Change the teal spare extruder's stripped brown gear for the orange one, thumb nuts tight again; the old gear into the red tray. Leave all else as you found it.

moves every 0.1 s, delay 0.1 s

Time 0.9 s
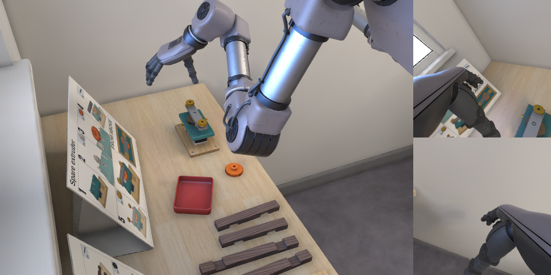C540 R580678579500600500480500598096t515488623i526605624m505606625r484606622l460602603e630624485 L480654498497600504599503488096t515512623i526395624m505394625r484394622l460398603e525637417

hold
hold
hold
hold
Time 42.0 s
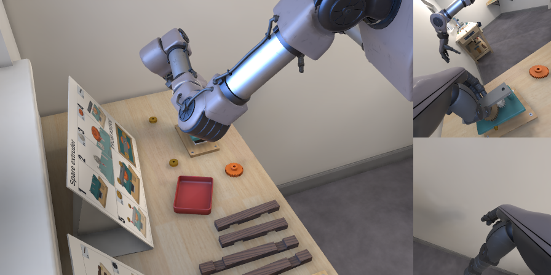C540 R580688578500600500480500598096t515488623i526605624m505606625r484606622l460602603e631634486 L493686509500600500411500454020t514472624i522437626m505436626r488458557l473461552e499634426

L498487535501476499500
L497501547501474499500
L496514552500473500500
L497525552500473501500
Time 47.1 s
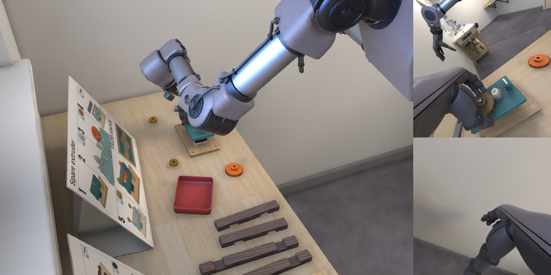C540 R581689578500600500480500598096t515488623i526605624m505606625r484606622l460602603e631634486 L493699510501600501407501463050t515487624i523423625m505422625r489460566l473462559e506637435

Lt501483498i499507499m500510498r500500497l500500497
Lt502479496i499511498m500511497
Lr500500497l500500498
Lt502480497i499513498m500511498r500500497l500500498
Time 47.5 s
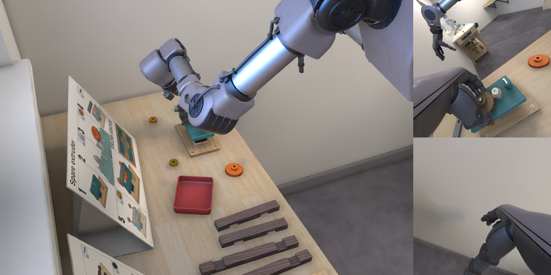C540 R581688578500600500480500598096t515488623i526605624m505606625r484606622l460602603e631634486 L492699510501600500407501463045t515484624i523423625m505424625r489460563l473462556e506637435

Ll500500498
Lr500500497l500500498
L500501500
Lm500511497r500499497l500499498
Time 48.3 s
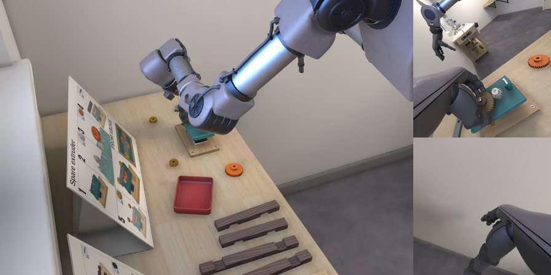C540 R581688579500600500480500598096t515488623i526605624m505606625r484606622l460602603e631634486 L492699510501600500407501463045t515484624i523423625m505425625r488459557l473461553e506637435

L500489500
L500486500r500499499l500499499
L499481500500498500500
L499478498500494500500
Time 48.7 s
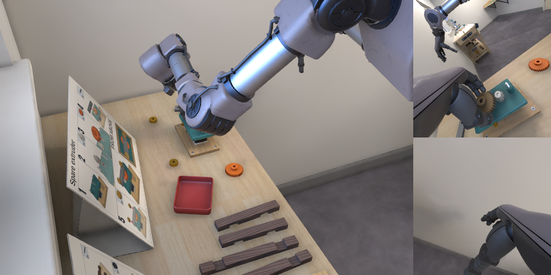C540 R581688579500600500480500598096t515488623i526605624m505606625r484606622l460602603e631634486 L493693510501600500407501462045t514484624i523423625m505425625r488458556l472460551e503636433

L499480488500481500500
L500484476500469500500
L500490466500463499500
L501494464501461499500
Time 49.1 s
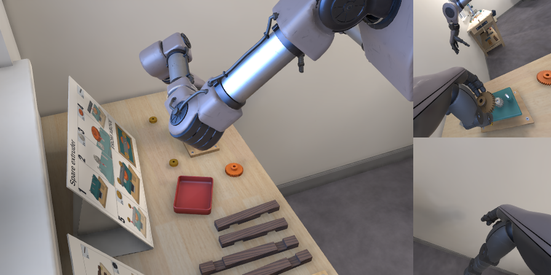C540 R581689578500600500480500598096t515488623i526605624m505606625r484606622l460602603e631634486 L492686504500600500423500436045t514484624i523423625m505425625r488458556l472460550e497632418

L501497463501461500500
L502499463501462500500
L502500465501464500500
L502501466501465499500
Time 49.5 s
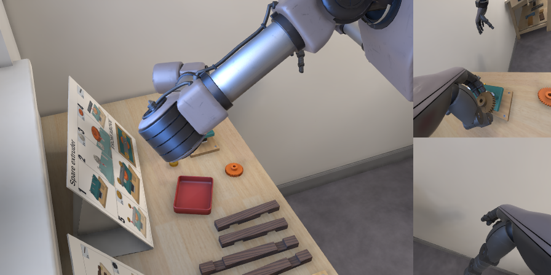C540 R581688578500600500480500598096t515488623i526605624m505606625r484606622l460602603e631634486 L492685489500600500468500405045t514484624i523423625m505425625r488458556l472460550e487613391

L502503465501463500500t503480496r500499500
L502505463501462500500
L501507463501462501500
L500508462500461501500
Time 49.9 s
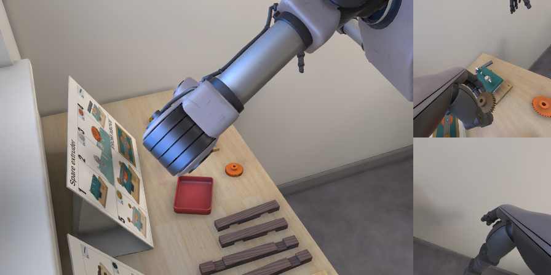C540 R581688578500600500480500598096t515488623i526605624m505606625r484606622l460602603e631634486 L494687472500600501526501404045t515484624i523423625m505425625r488457556l472460550e495607373

L500510462500468501500
L499512463500481501500
L498515465500491501500
L499519466
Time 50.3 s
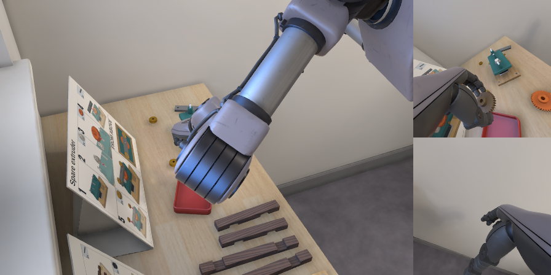C540 R580688578500600500480500598096t515488623i526605624m505606625r484606622l460602603e631634486 L494691457499600501555502417045t515484624i523423625m505425625r488457556l472460550e505608363

L501523470
L500527475
L500527483
L500524490
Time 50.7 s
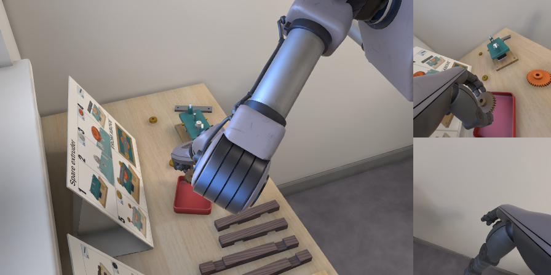C540 R581689578500600500480500598096t515488623i526605624m505606625r484606622l460602603e631634486 L494702447499600501556502417045t515484624i523423625m505425625r488457556l472460550e513609358

L500516496
hold
L500501500
hold
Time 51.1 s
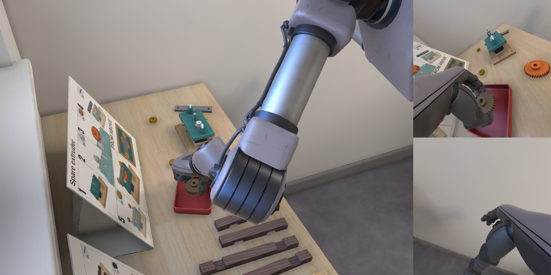C540 R581688579500600500480500598096t515488623i526605624m505606625r484606622l460602603e631634486 L494706446499600501556502417045t515484624i523423625m505425625r488457556l472460550e517613358

hold
L498502499
L497505497
L497511498
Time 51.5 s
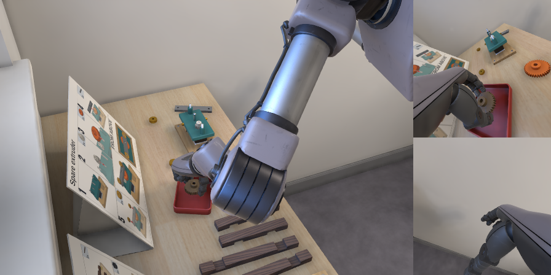C540 R581688578500600500480500598096t515488623i526605624m505606625r484606622l460602603e631634486 L493707445499600501556502417045t515484624i523423625m505425625r488457556l472460550e517613358

L499517499
L500517500
L500513500
L499508500
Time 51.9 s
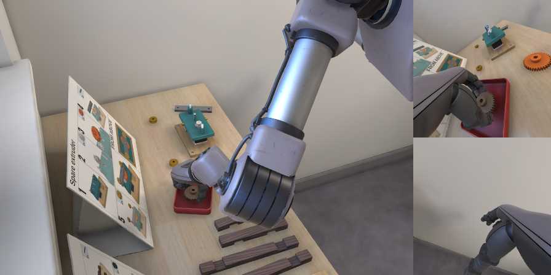C540 R581688579500600500480500598096t515488623i526605624m505606625r484606622l460602603e631634486 L493713445499600501556501417045t515484624i523423625m505425625r488457556l472460550e521617359

L500505500
L500502500
hold
hold
L500500500t501486498i499508499m500507498
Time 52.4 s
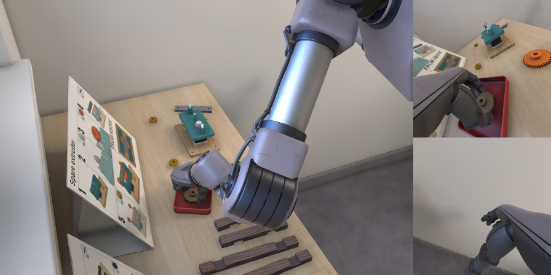C540 R581688578500600500480500598096t515488623i526605624m505606625r484606622l460602603e631634486 L493714445499600501556501417045t515484624i523423625m505425625r488457556l472460550e522619360

Lt500497500i500502500m500502500
Lt500501500i500499500m500499500
hold
L500499500t501500500i500499500m500499500
L500498500t500501500m500499500
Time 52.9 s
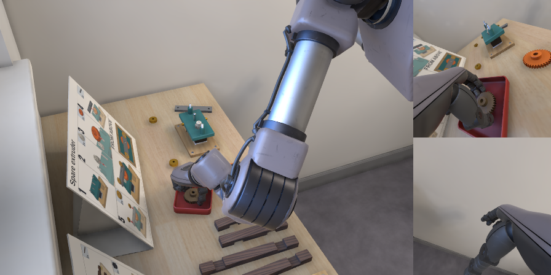C540 R581688578500600500480500598096t515488623i526605624m505606625r484606622l460602603e631634486 L493714445499600501556501417049t515486624i523421626m505424626r488457556l472460550e522619360

L500492500t500503500i500497500m500496500
L500485500t500506500i501493500m500491500r500502504l500501503
L501479501500504500500t500504500i501494500m500493500r500503506l500501504
L504476504500509500500t500502500i500497500r500503507l500501504
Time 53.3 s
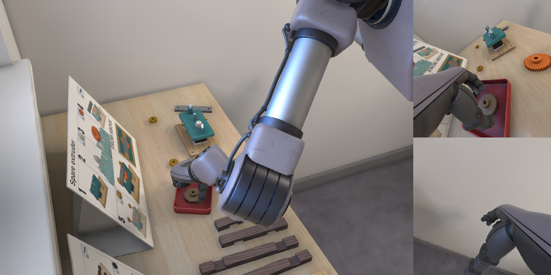C540 R581689578500600500480500598096t515488623i526605624m505606625r484606622l460602603e631634486 L493709445499600501554502416061t515491624i524415626m505416626r488459560l472461553e518614359

L514477512500515500500r500501505l500501505
L524482521500520500500t500499500i500501500r500500504l500501504
L531489528500522499500l500501504
L535494532500522499500
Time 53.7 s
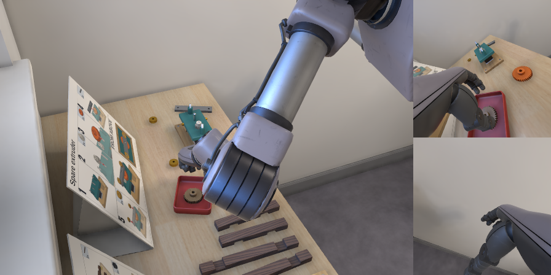C540 R581689578500600500480500598096t515488623i526605624m505606625r484606622l460602603e631634486 L500702451499600501535501406061t515491624i524415626m505415626r489460565l473462558e514611358

L537499533499523500500
L539504533500524500500
L534510530500524500500
L528514525500524500500
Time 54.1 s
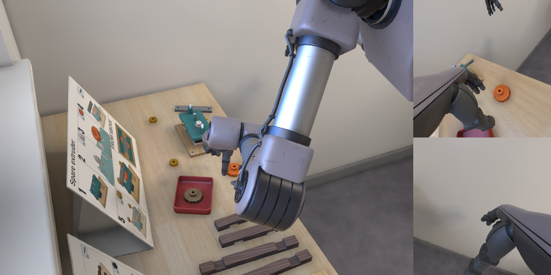C540 R581688579500600500480500598096t515488623i526605624m505606625r484606622l460602603e631634486 L515702465500600502503502400060t515491624i524416626m505415626r489460566l473462559e526625363

L519517517500524500500
L510517509500522499500
L503512503499515499500
hold
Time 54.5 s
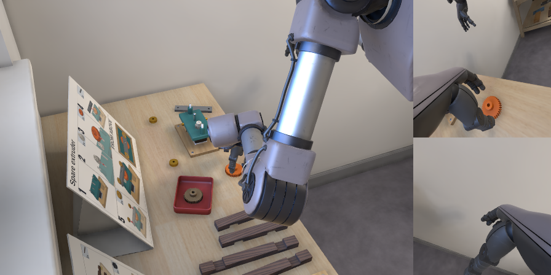C540 R581688578500600500480500598096t515488623i526605624m505606625r484606622l460602603e631634486 L523708471501600502471502404060t515491624i524416626m505415626r489460566l473462559e531634373

hold
hold
hold
hold
L499505499
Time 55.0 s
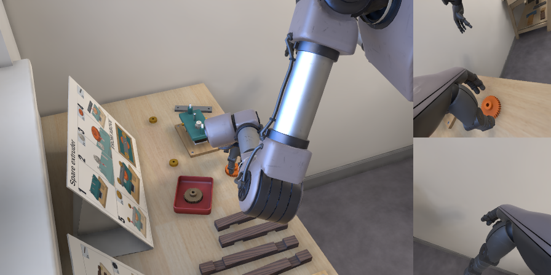C540 R581688578500600500480500598096t515488623i526605624m505606625r484606622l460602603e631634486 L522709471501600501468501405060t515491624i524416626m505415626r489460566l473462559e529635374

L499511498
L500514498
L501513499
L500510500
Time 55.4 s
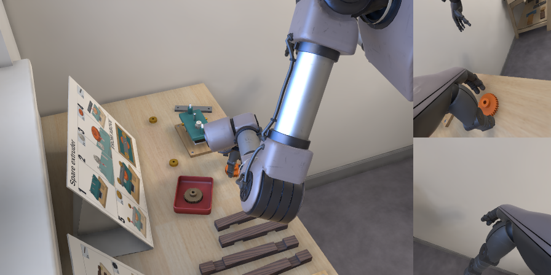C540 R581688578500600500480500598096t515488623i526605624m505606625r484606622l460602603e631634486 L522713471501600501468501405060t515491624i524416626m505415626r489460566l473462559e531636375

L500506500
L499503500500500501500
hold
L500501500
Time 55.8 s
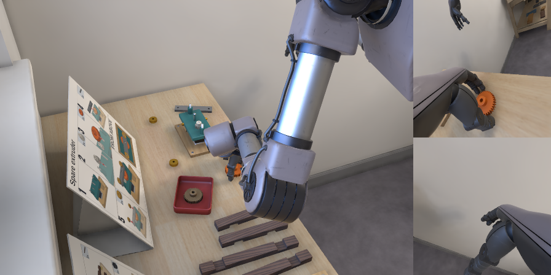C540 R581688578500600500480500598096t515488623i526605624m505606625r484606622l460602603e631634486 L522715471501600501468501405060t515491624i524416626m505415626r489460566l473462559e532637376

hold
Lt500498500i500501500m500502500
Lt500495500i500504500m500505500
Li500504500
Lt500495500i500505500m500505500
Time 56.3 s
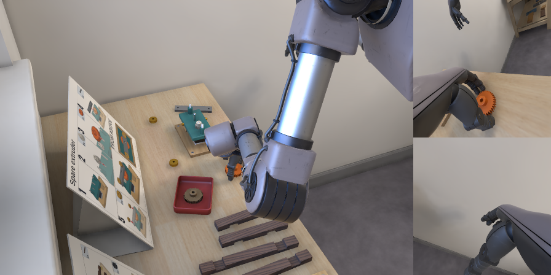C540 R580689578500600500480500598096t515488623i526605624m505606625r484606622l460602603e631634486 L522715471500600501468501405056t515489624i524418626m505418626r489460566l473462559e532637376

Lt500495500i500505500m500505500
Li500505500m500505500
Lt500495500i499505500m500505500
Lt500496500i500502500m500502500
Lt501488499i500505499m500505499r500500498l500500498
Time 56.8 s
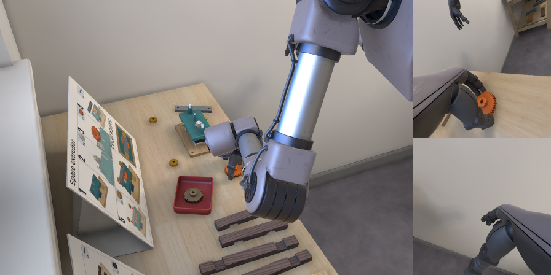C540 R581688579500600500480500598096t515488623i526605624m505606625r484606622l460602603e631634486 L522715471500600501468501405049t515488625i523424626m505423626r489460566l473462559e532637376

Lt501480497i499508498m500508497r500500497
Lt501478496i499509498m500509497l500500497
Lt502477496i499510498m500510497r500500497
Lr500500497l500500498
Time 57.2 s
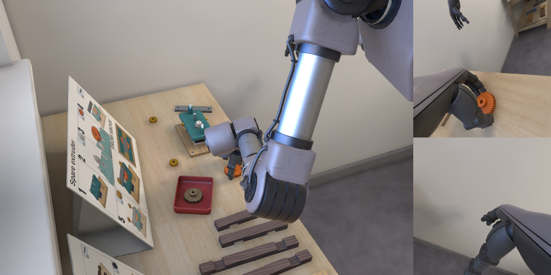C540 R581689578500600500480500598096t515488623i526605624m505606625r484606622l460602603e631634486 L522716471500600501468501405047t515486624i523425625m505424625r489460563l473462557e532637376

Ll500500498
Lr500499497l500500498
L500500501
L500493501501503500500r500499497l500499498
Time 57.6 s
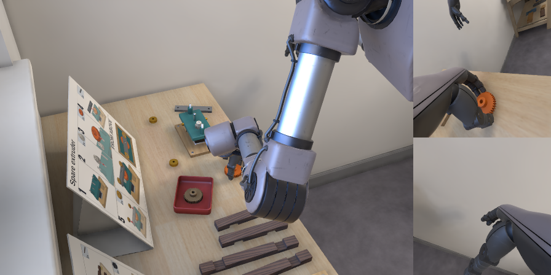C540 R581689578500600500480500598096t515488623i526605624m505606625r484606622l460602603e631634486 L522716471500600501468501405046t515486624i523425625m505424625r488459559l473462554e532637376

L500484501501507500500
L496470504500512500500
L492460510500517499500r500499499l500499498
L486456519500519499500
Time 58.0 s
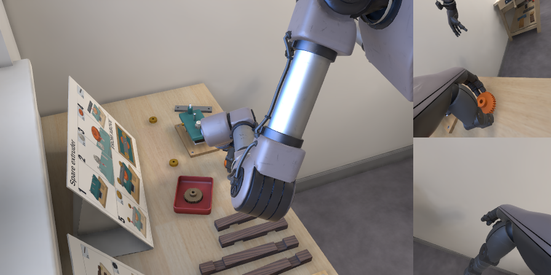C540 R581689578500600500480500598096t515488623i526605624m505606625r484606622l460602603e631634486 L521704473500600501454501411046t515486624i523425625m505424625r488458557l473461552e519632376

L481459525500519499500
L477464531500519500500
L473468536500520500500
L471475540500520500500
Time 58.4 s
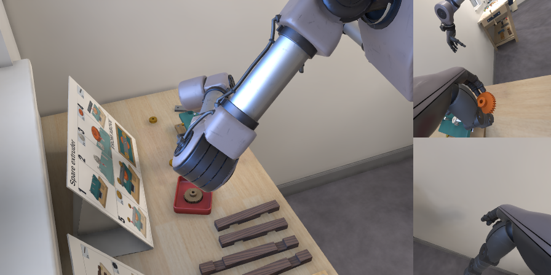C540 R580689578500600500480500598096t515488623i526605624m505606625r484606622l460602603e631634486 L512689485500600501431501428046t515486624i523425625m505424625r488457556l472461551e497624390

L470481540499519499500
L468487542499519499500
L469494541500519500500
L472504538500520500500
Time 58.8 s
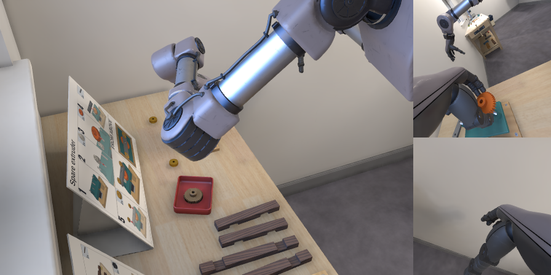C540 R580688578500600500480500598096t515488623i526605624m505606625r484606622l460602603e631634486 L500684499501600501416501447046t515486624i523425625m505424625r488457556l472461551e494628407

L479513530500519501500
L488518518500518501500
L495518507499515501500
L499512501499509501500
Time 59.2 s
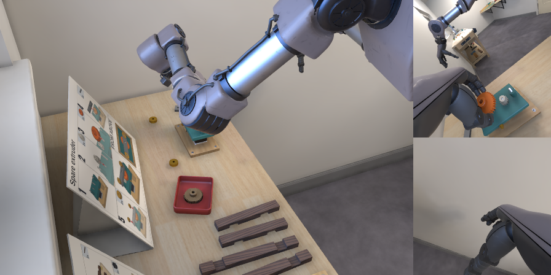C540 R581688579500600500480500598096t515488623i526605624m505606625r484606622l460602603e631634486 L492689510502600501404502471046t515486624i523425625m505424625r488457556l472461551e501634432

hold
hold
hold
L501502500
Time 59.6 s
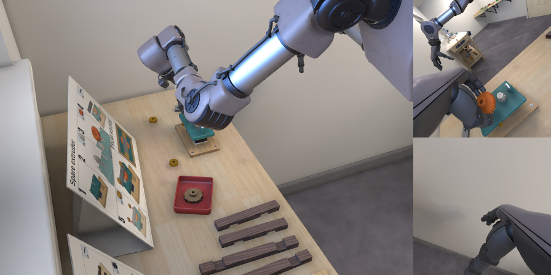C540 R581689578500600500480500598096t515488623i526605624m505606625r484606622l460602603e631634486 L492690510501600500403501476046t515486624i523425625m505424625r488457556l472461551e503635437

L501504500
L501507499
L501507499
L500505500
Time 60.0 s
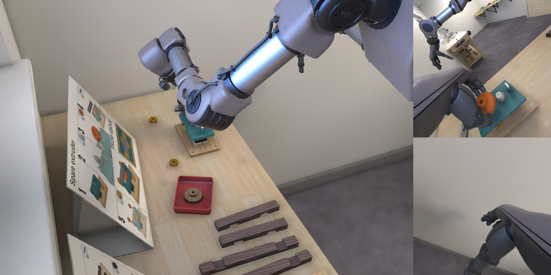C540 R581688579500600500480500598096t515488623i526605624m505606625r484606622l460602603e631634486 L493693510501600500403501476046t515486624i523425625m505424625r488457556l472461551e504635437

hold
hold
hold
L500501499
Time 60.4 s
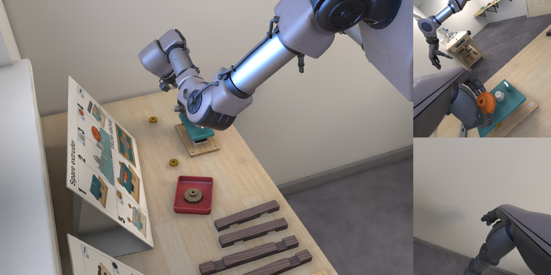C540 R581688579500600500480500598096t515488623i526605624m505606625r484606622l460602603e631634486 L493693510501600500403501476046t515486624i523425625m505424625r488457556l472461551e505636437

L500503500
L500505500
L500506500
L500506500
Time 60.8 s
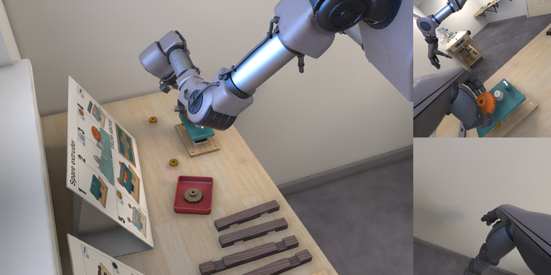C540 R581688579500600500480500598096t515488623i526605624m505606625r484606622l460602603e631634486 L493695510501600500403501476046t515486624i523425625m505424625r488457556l472461551e505636438

L501505500500499500500
L501504500500495500500
L500502500500492500500
L500501499500491500500
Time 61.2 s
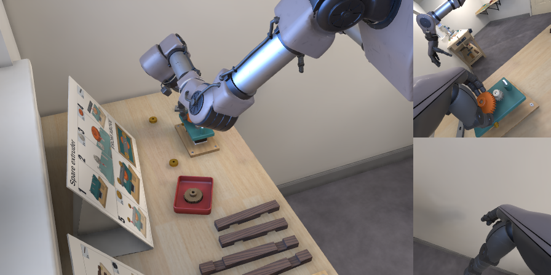C540 R580688578500600500480500598096t515488623i526605624m505606625r484606622l460602603e631634486 L493697510501600500405501470046t515486624i523425625m505424625r488457556l472461551e506637437

L500501500500490500500
L500501500501490500500
L500501500501491500500
L500502499500491500500
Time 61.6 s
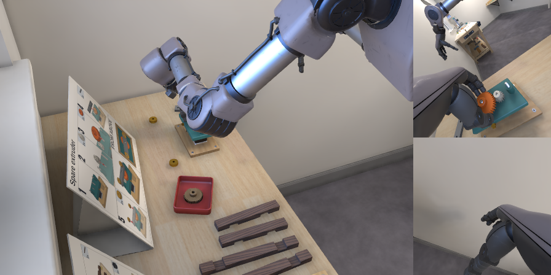C540 R581689578500600500480500598096t515488623i526605624m505606625r484606622l460602603e631634486 L493697510501600501410501457046t515486624i523425625m505424625r488457556l472461551e505637432

L500503500500492500500
L500505500500495500500
L500506500
L500504500
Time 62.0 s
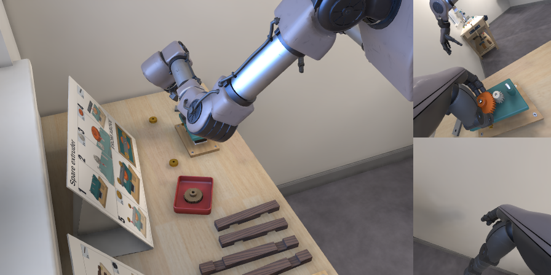C540 R581688579500600500480500598096t515488623i526605624m505606625r484606622l460602603e631634486 L493699510501600501413501451046t515486624i523425625m505424625r488457556l472461551e505637430

L500500500
L500500499
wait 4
Lt502480497m500510498l500499500
Lt501490499i500505499m500505499
L500499499t500501500i500499500m500501500l500501500
Lm500499500l500501500
